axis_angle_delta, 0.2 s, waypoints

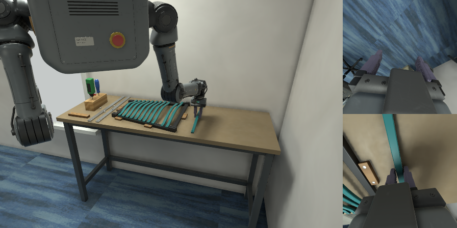R 327 -598 27, 0 0 -100, -62 -79 0, 23. L 259 294 133, 0 0 -100, 0 -100 0, 94. Base. Camera -797 54 641, 84 -34 -42, -38 -93 0

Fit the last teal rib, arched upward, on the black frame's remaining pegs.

right position: 0.0 0.0 0.1; rotation: -0.82 -0.50 0.26 0.1; gripper: 0.0
base: 0.0 0.0 0.0
